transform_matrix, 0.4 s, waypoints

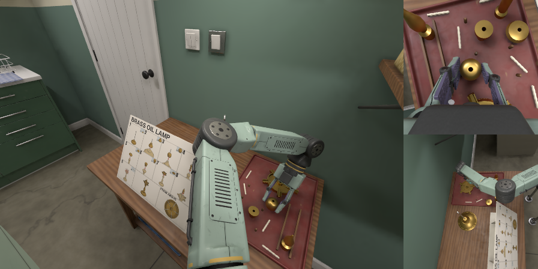R 673 -18 38, -47 17 -87, 34 94 0, 45. Base. Camera 232 43 615, 70 40 -59, 50 -87 0
matrix: -0.815 0.341 -0.469 0.673 0.298 0.940 0.167 -0.018 0.498 -0.004 -0.867 0.038; gripper: 0.045
base: 0.000 0.000 0.000

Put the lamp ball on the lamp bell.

matrix: -0.806 0.366 -0.466 0.673 0.319 0.931 0.180 -0.008 0.499 -0.003 -0.866 0.084; gripper: 0.035
